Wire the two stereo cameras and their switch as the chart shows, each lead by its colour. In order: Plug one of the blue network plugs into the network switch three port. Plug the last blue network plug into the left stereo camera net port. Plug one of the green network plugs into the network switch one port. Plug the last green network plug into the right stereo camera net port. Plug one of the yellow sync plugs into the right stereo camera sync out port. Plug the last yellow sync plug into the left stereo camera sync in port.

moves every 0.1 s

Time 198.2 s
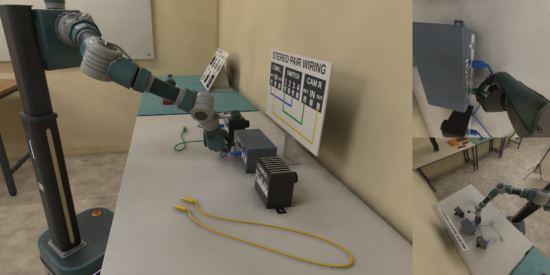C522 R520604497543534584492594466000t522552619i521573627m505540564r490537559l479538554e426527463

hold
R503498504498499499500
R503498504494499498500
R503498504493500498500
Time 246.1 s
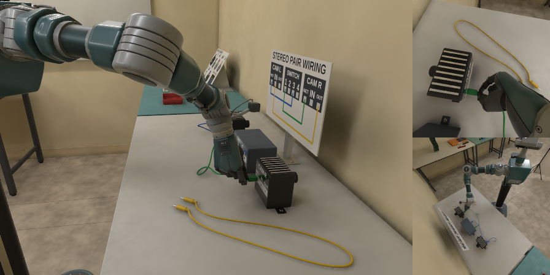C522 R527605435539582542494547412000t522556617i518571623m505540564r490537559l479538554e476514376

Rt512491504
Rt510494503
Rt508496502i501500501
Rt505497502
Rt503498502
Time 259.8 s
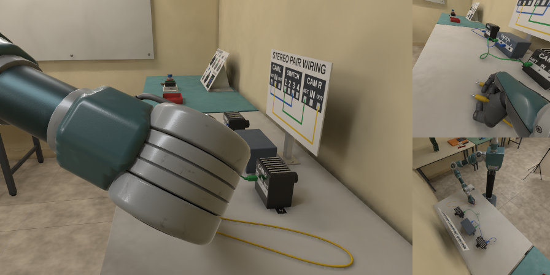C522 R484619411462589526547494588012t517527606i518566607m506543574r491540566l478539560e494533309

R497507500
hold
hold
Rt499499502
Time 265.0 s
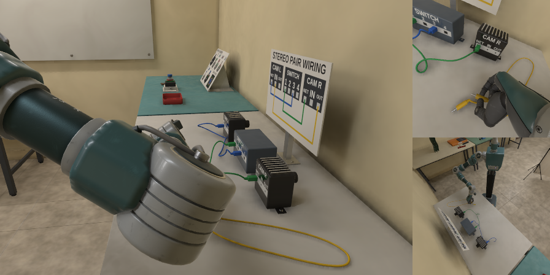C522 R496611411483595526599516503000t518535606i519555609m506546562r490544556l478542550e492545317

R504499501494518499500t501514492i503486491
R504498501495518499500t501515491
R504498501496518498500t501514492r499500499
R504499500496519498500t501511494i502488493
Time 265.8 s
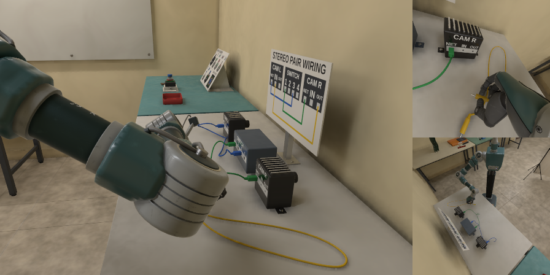C522 R501611411500598520588509454001t518535606i520555609m506546562r489544555l478542550e492551334

R504498500498519497500e502496520
R504498501499518497500e503494520
R505499501500518496500e504492519
R505499501501519496500e505490519
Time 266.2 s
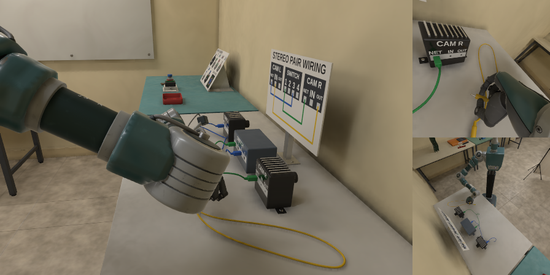C522 R504611412512598517570504429001t518535607i520555609m506546562r489544555l478542550e493549343

R505498501501519496500e504489519
R505498501501519496500e504488518
R505499500502519496500e503488517
R506499500502519497500e503487516
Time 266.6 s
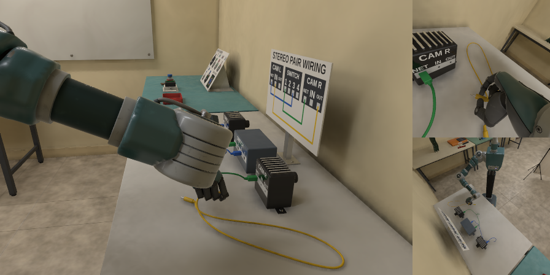C522 R507610412521597514551502414001t518535607i520555609m506546562r489544555l478542550e495544350

R507498501502519497500e503487516
R508498501502519497500e503487516
R508498501503518498500e503485515
R512498501503515498500e502488511
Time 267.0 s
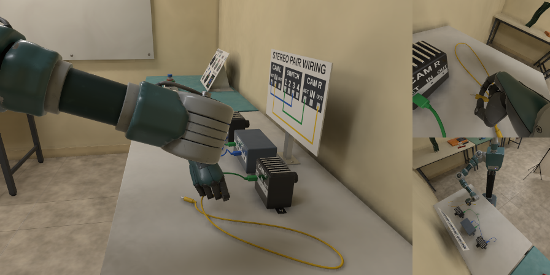C522 R511610412529595510526502403001t518535607i520555609m506546562r489543555l478542550e496538357

R517498502502511498500
R520499502501506499500
R520500502
R515500501t502512493l500500501
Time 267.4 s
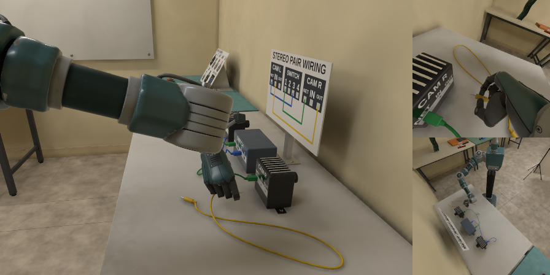C522 R518610413532594508512505401001t518535607i520555609m506546562r489544555l478542550e496536359

R507500501
hold
R499499500
hold
hold
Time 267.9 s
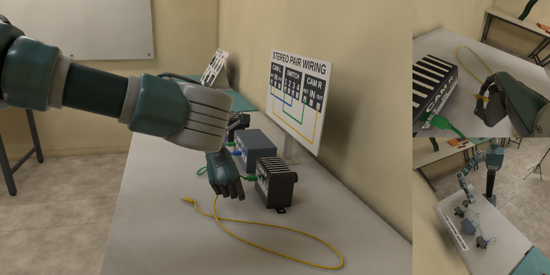C522 R522610413532594508512505401001t519535607i520555609m506546562r489543555l477542551e496536359

hold
hold
hold
R500499499
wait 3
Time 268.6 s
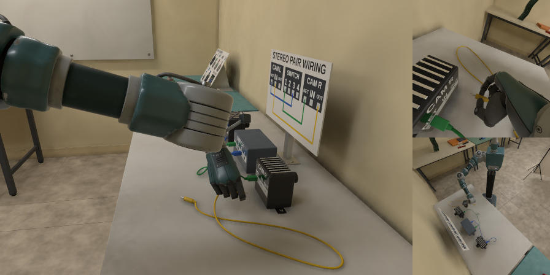C522 R522610413532594508512505401001t519535607i520555609m506546562r489543555l477542551e496536359

R508499501500501498500
R518499501501501496500
R521499502501501496500
R518499501501501496500
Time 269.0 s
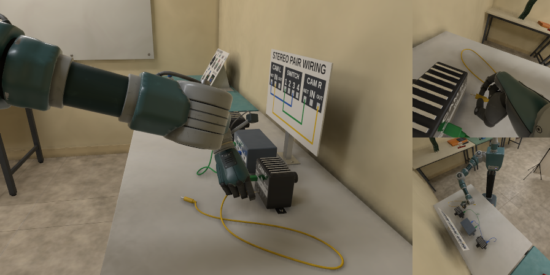C522 R530610414536593509511505401001t519535607i520555609m506546562r489543555l477542551e496536360

R510499501
R504499500
hold
hold
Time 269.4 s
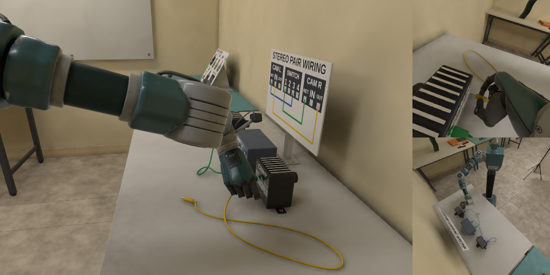C522 R532610414537592509511505401001t519535607i520555609m506546562r489543555l477542551e496536361

Rt503512493
hold
hold
hold
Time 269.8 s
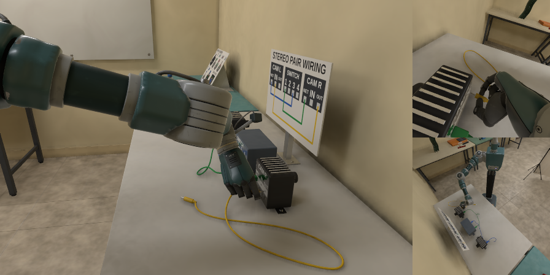C522 R532610414538592509511505401001t520535606i520555609m506546562r489543555l477542551e496536361

hold
R500499500
hold
R500499501499500501500
R500499501
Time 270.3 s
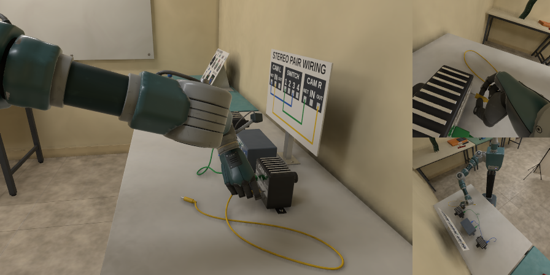C522 R532610414537592509511505401001t520535606i520555609m506546562r489543555l477542551e496536362

R502499501500500501500
R503499501
hold
R501499500t501512494
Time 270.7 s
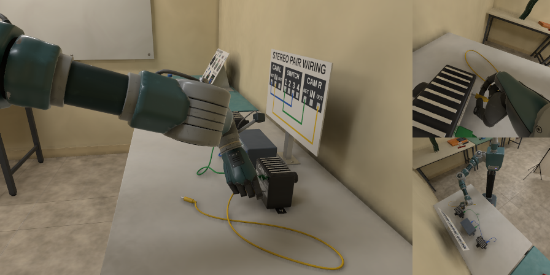C522 R533610415536593509511505401001t520535606i520555609m506546562r489543555l477542551e496535363

R501499499t501513493i501487492
R501498499t502516491i502485490
Rt502518490i502483489
R500499499t503520488i504482488
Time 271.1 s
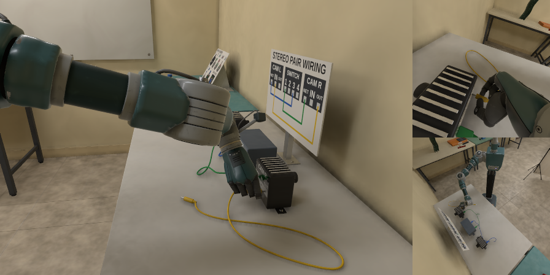C522 R534610415536593509511505401000t519535606i519555609m506546562r489543555l477542551e496535363

Rt504522486i505481486
Rt504524484i505479483
hold
hold
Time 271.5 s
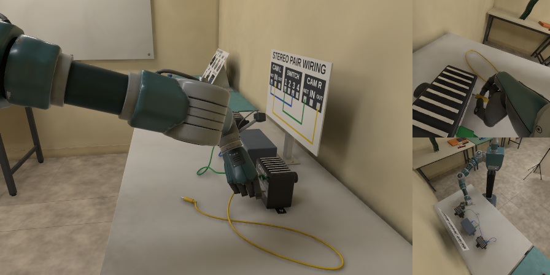C522 R534610415536593509511505401000t519535606i519555609m506546562r489543555l477542551e495535363

R503499499500501497500
R506499499500501495500
R508499499501501494500
R508498499501501494500
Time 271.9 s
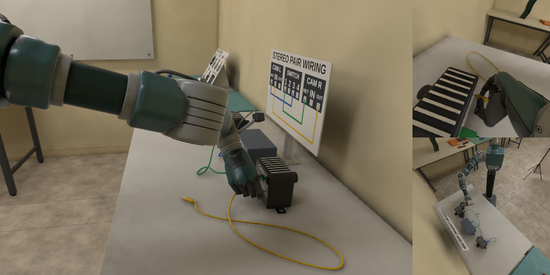C522 R536610415541591509511505401000t518535606i519555609m506546562r489543555l477542551e495536363

R509498499501501495500
R509498500
R509498500
R507498500
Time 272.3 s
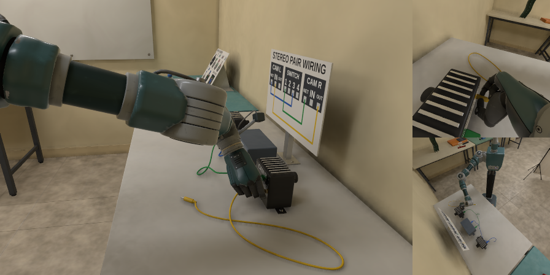C522 R537610415544589509511505401000t518535606i519555609m506546562r489543555l477542551e495536364

hold
hold
Rt503523484i505478482
hold
hold
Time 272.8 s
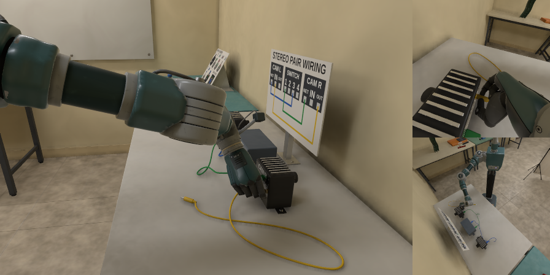C522 R537610415544589509511505401000t517535606i518555609m506546562r489543555l477542551e495536364

hold
R502499500t503518489i504482487
R499497501t501506497i501493496
R496488500t500499500i500500501
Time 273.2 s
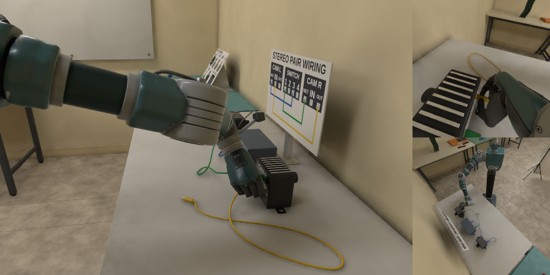C522 R537610415544589509510505401001t516535606i518556609m506546562r489543555l477542551e495536364

R492478499t500498500i500501500
R487472499500497500500t500498500i500501499
R483473498499492500500t500495500i499507499m500499503r500498502l501499502
R484480497499487500500t501491501i499511499m500499506r500499503
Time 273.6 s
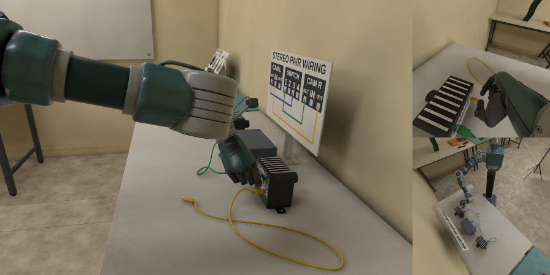C522 R533599415544589512518505402006t516531606i518560609m506545564r489542557l478541552e498531359

R487487498499483500500t501494501i499509499r501498507l501498505
R488493498499481500500t501498500m500500506r500499504l500499503
R488495499499480499500m500500505r501497504l501498503
R488496499499480499500m500499505r500498503l501499503
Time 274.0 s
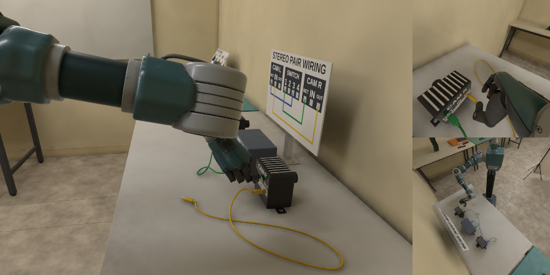C522 R528596415539589523544503410013t517527607i517567608m506544572r490540562l478539556e500528351

R488497499499481499500r500499503l501499503
R489497499500481499500i500499500
R490498499500481499500r500501501l500500502
R490498499499481499500r500501501
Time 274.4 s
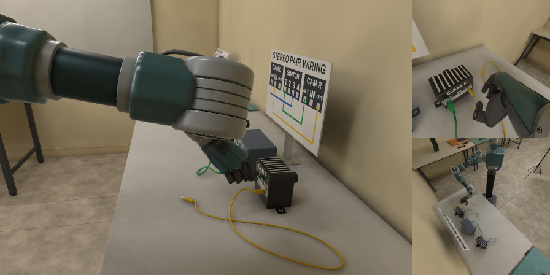C522 R523596415532589532567502426012t517527606i517567608m506543574r490540565l479539559e502525343

R490499499499480499500r500501501
R490498499499480499500
R491498498499481500500
R491499499500481500500
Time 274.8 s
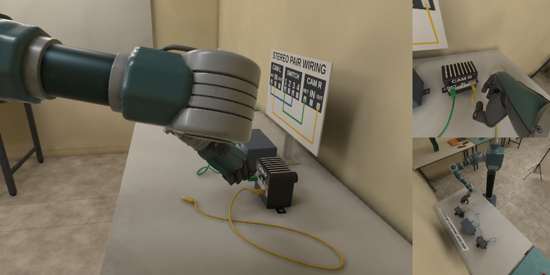C522 R520595414522589539586501448012t518528606i517566608m506543574r490540566l478539560e502523335

R491500499500481499500
R491499500500480499500
R491499500500480499500
R491499499500481499500
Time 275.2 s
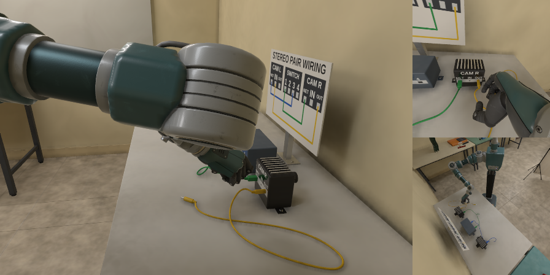C522 R516595415513589543596500471012t518528606i517566608m506543574r490540566l478539560e502521327

R491499499500481499500
R492499500500481499500
R491499500500480499500
R491499500500480499500
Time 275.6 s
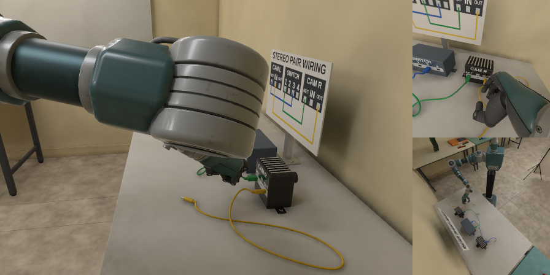C522 R512595415499589545600499503012t518528606i517566608m506543574r490540566l478539560e500519319

R492500499501481499500
R491500500501481499500
R491501500500481499500
R491501500500480499500e497493489
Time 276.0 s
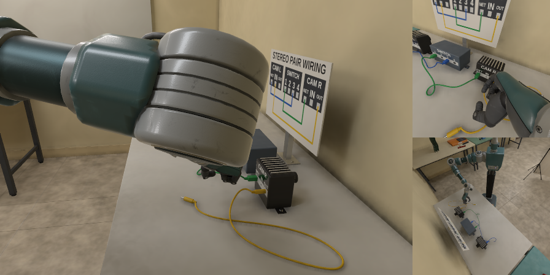C522 R508596415488589544595498531012t518528606i517566608m506543574r490540566l478539560e499518313

R491501500501480499500
R491501500501481499500
R490502500500481499500
R490503500500481499500
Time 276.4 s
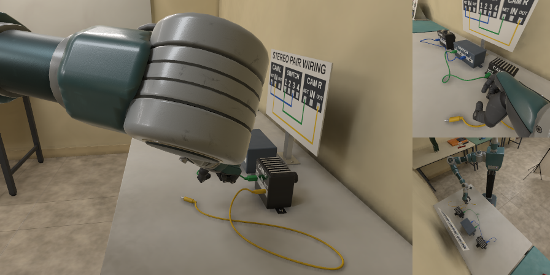C522 R504597415477589539582496556012t518528606i517566608m506543574r490540566l478539560e498515309

R490504501501481499500e499500497
R489506501501481500500e499504498
R488507501500481500500e501501502
R488508502501481499500e505492512
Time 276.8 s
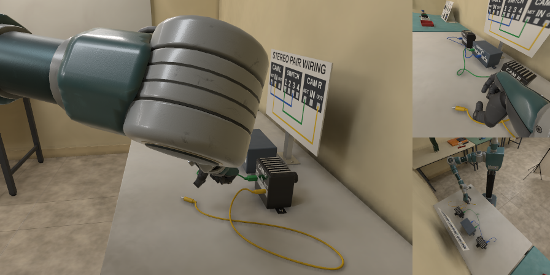C522 R500599415467589532564496577012t518528606i517566608m506543574r490540566l478539560e498516309

R487510503501483499500e508487521
R488514503500490499500e505498516
R488516503e501512507
R490512501500499500500e499514501
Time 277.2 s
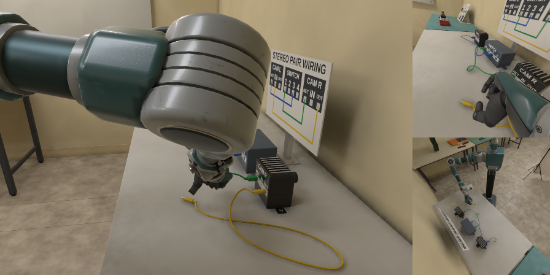C522 R496605416464589528554495584012t518528606i517566608m506543574r490540566l478539560e500515315

R495505500
hold
hold
hold
R494509503
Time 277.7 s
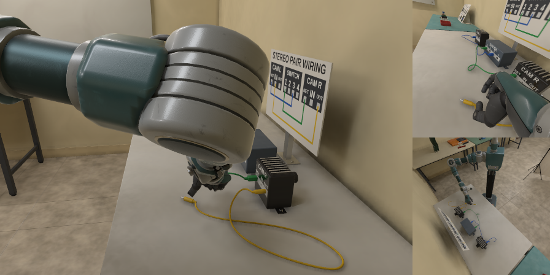C522 R495606416464589528553495585012t518528606i517566608m506543574r490540566l478539560e499518314

R489518505
R486523506
R487521507
R490518505500501500500
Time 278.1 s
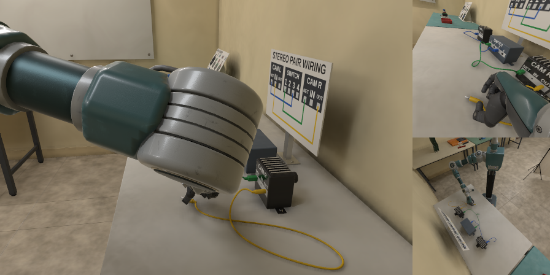C522 R490614418464589528553495585012t518528606i517566608m506543574r490540566l478539560e498527316

R492514503e495519500
R494512502e495516499
R495511502e496513500
R497506502e497510501
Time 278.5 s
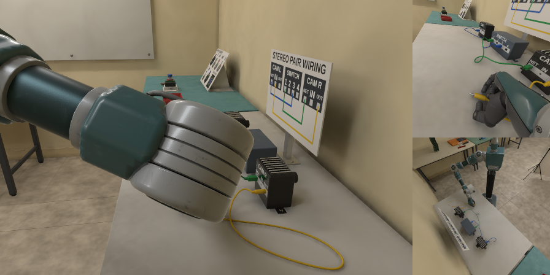C522 R488620420464589529554495584012t518528606i517566608m506543574r490540566l478539560e496534317

R498504500
hold
Rt499498502
hold
Rt498498503
R498504500
